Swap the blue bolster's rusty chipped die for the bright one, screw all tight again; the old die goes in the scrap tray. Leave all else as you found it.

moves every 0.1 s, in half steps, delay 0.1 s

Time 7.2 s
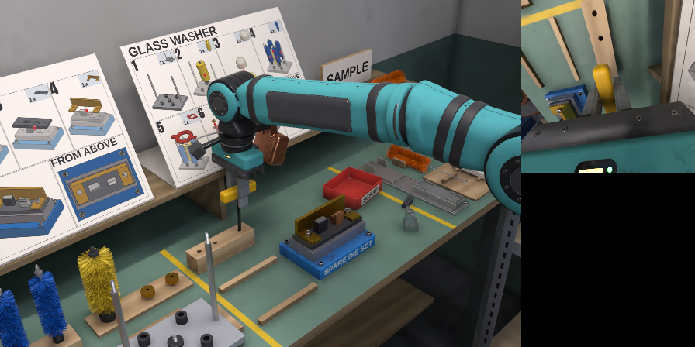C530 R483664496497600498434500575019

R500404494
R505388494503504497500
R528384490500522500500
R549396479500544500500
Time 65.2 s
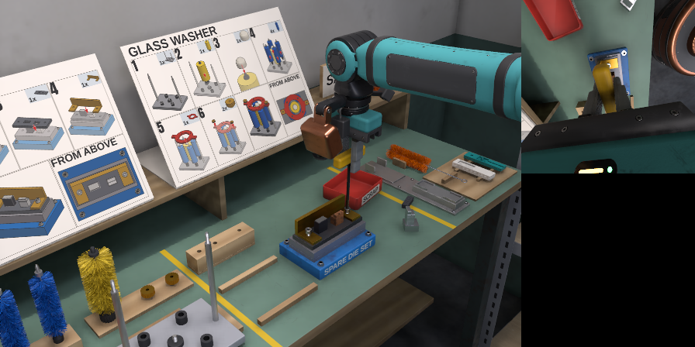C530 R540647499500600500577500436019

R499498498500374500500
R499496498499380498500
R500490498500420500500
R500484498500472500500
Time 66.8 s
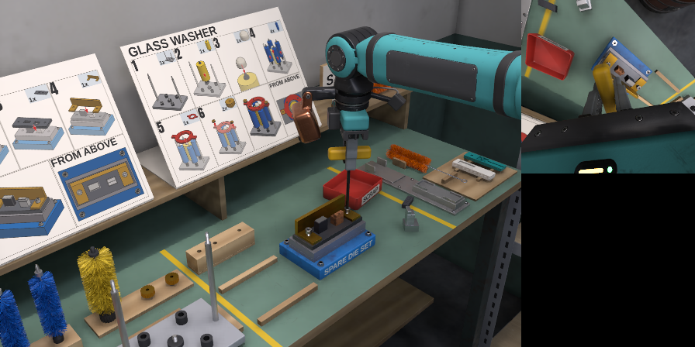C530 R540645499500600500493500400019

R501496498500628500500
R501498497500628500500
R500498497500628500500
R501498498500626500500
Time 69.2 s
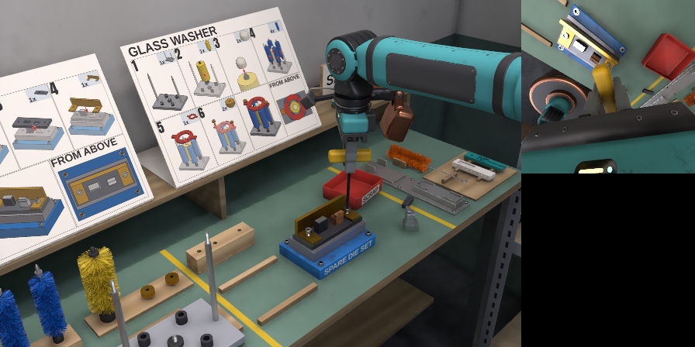C530 R540647499500600500489500599019

R501500498502372501500
R501498498500372500500
R501498498502372501500
R500498497501372502500
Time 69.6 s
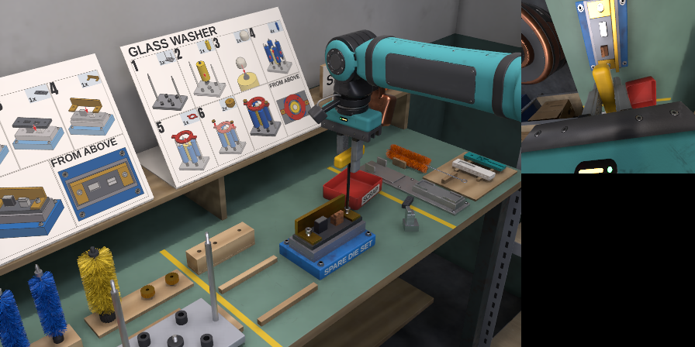C530 R540647499500600500420500560019

R501498497501374502500
R501498498500374502500
R502498498500374502500
R500498498500372502500
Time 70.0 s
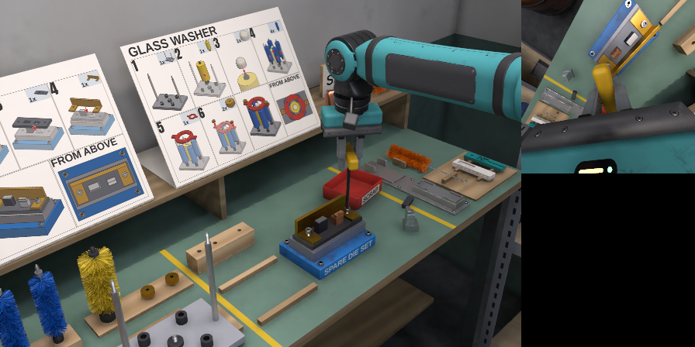C530 R540647499501600500400501492019

R501498498500372500500
R501498498500374500500
R501498499499374501500
R502498499498374501500
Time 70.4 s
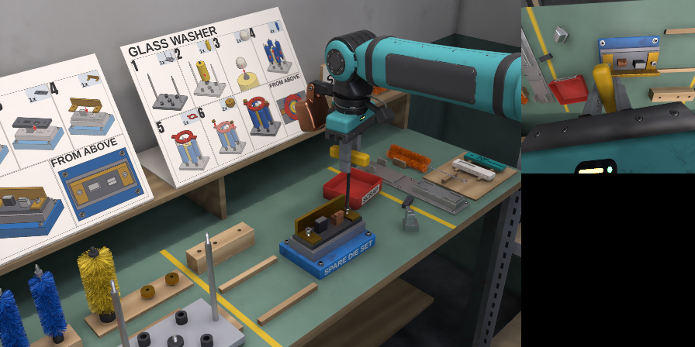C530 R540647499501600501446501416019

R501498497498374501500
R500498498500374500500
R500498498500374500500
R500498498498372500500
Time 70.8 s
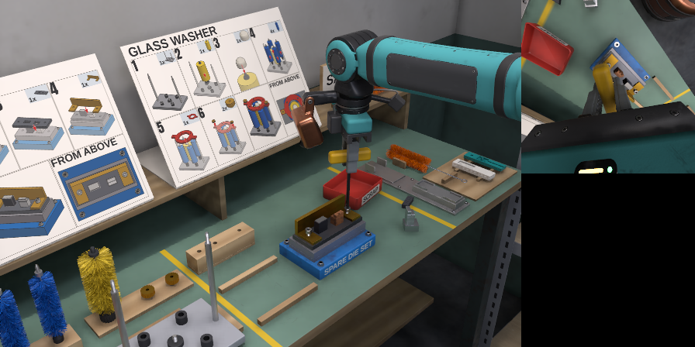C530 R540647499500600500515500401019

R501498498498372499500
R501498498499374502500
R502498499500374500500
R499498498500374500500
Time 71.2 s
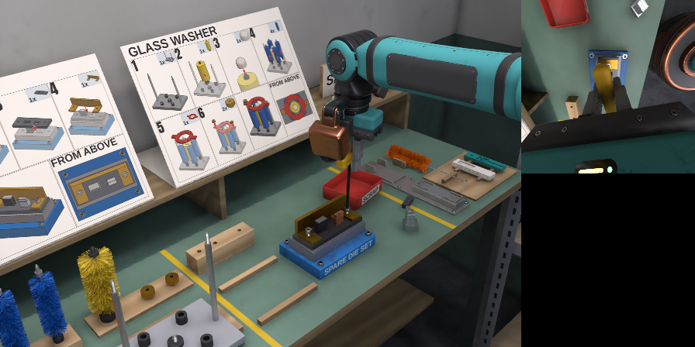C530 R540647499500600501583500444019

R499498498499380498500
R500490498500420500500
R500484498500474500500
R500484498500540500500
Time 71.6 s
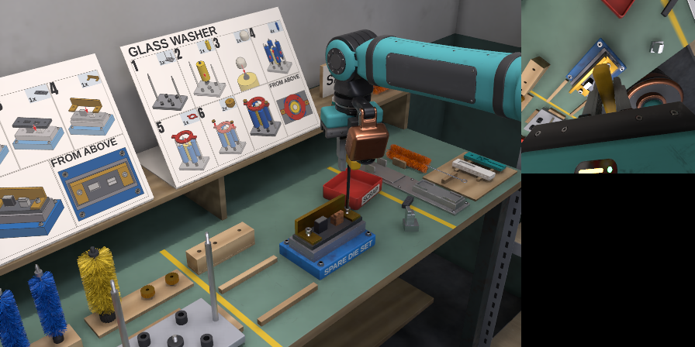C530 R540646500500600500597500523019

R500490498500590500500
R502496498500620500500
R502498498500626502500
R502498498500626502500
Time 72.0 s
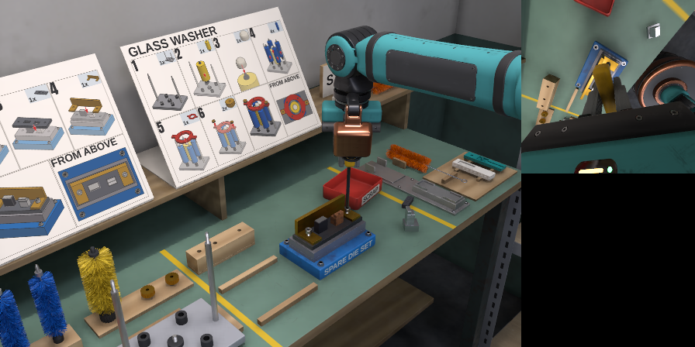C530 R540645499500600500599500490019

R501496497501626502500
R500496497500628500500
R501496499500628500500
R501498498500628500500
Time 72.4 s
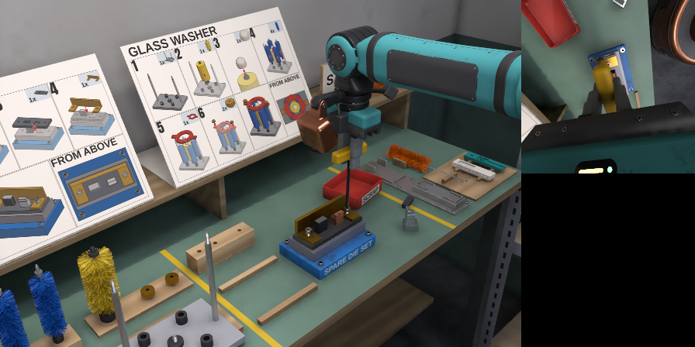C530 R540645499500600500551500414019

R501498498500626500500
R500498496500626500500
R502496498500626500500
R501496498501628502500
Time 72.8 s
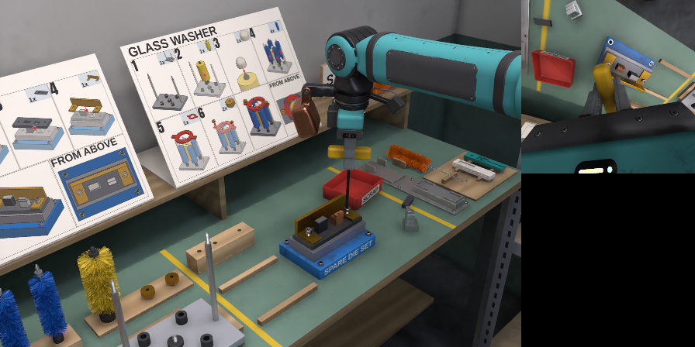C530 R540645499500600500472500404019

R502496499503628501500
R500498497502628499500
R501498498500626500500
R501498498500626500500
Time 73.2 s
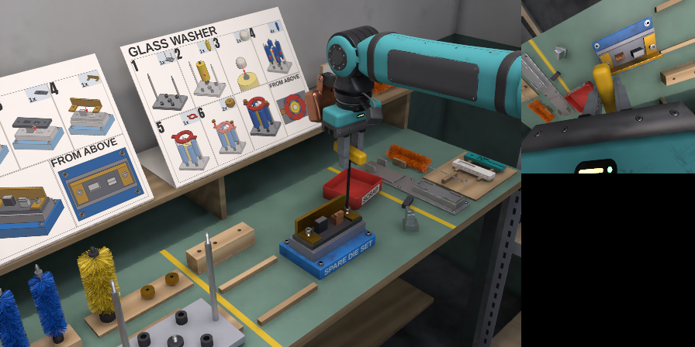C530 R540645499500600500410500456019

R501496498500626500500
R500496498500628500500
R500498498500628500500
R502498499500628500500
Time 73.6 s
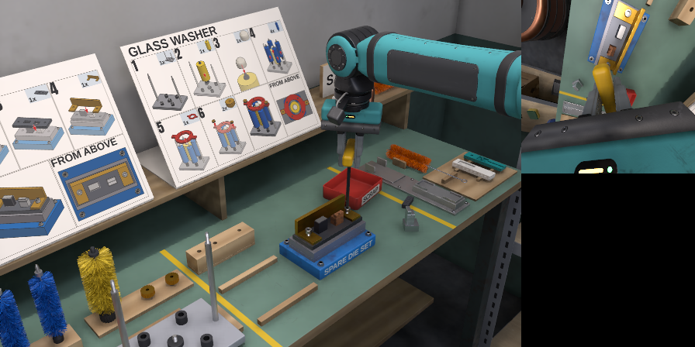C530 R540645499500600500406500535019

R500498500500626500500
R500498500500626500500
R501500498500626500500
R501500498498628499500
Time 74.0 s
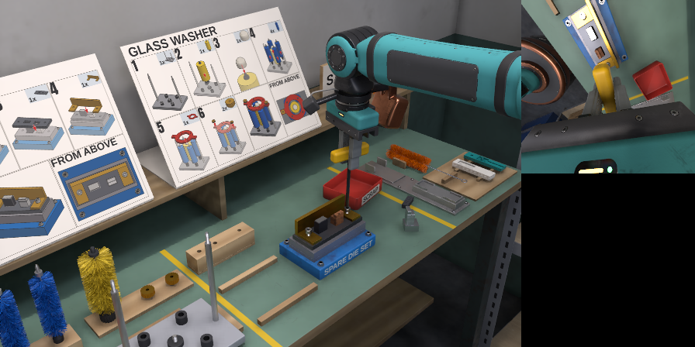C530 R540645499500600501462499593019

R502500498498620502500
R500504500498578500500
R502508498500532500500
R501508497500502500500
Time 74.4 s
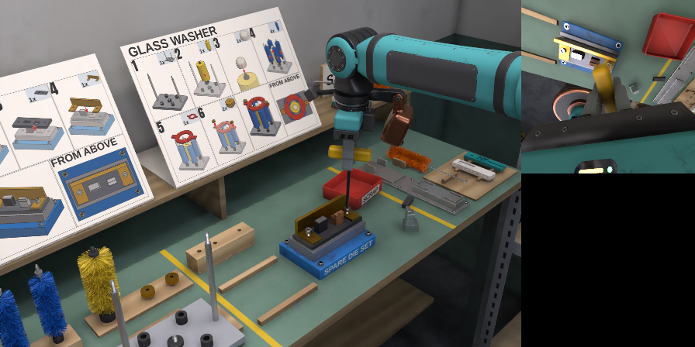C530 R540646499500600500534500594019

hold
hold
hold
R499500498500454500500
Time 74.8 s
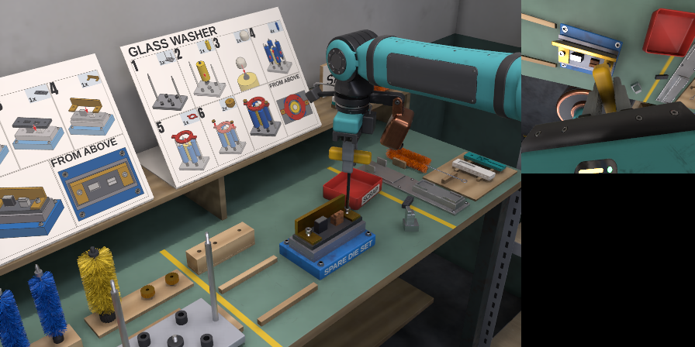C530 R540646499500600500535500594019

R499500498500410500500
R499500498500378500500
R500500498500374500500
R500500498500372500500
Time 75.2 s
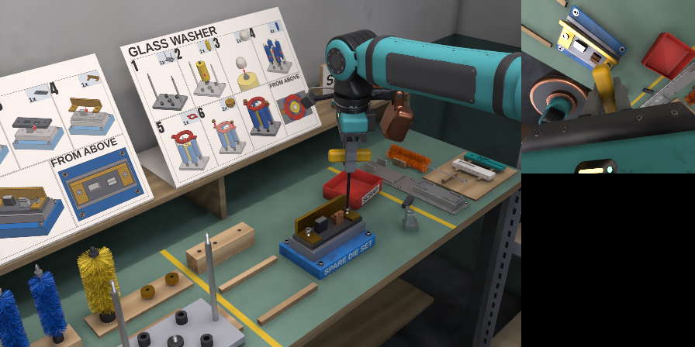C530 R540646499500600500491500600019

R501500498502372501500
R501500498501372503500
R501498498500372503500
R500498497501372502500
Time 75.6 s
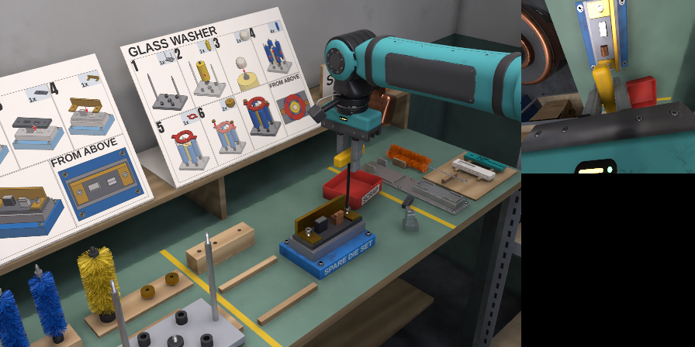C530 R540646499500600500421500561019

R501498497501372502500
R501498498500372502500
R502498498500374502500
R500498498500374502500
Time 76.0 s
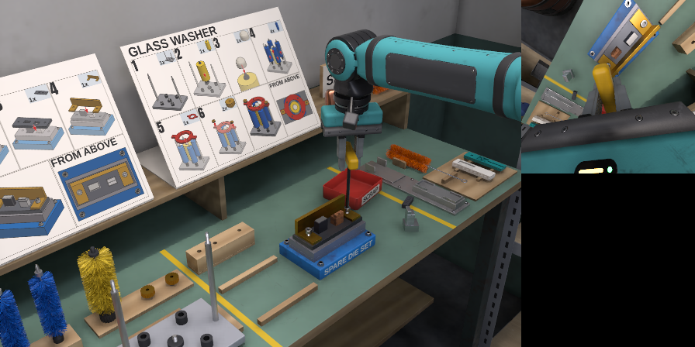C530 R540646499500600500402500483019

R501498498500374500500
R501498498500374500500
R501498499499374501500
R502498499498374501500
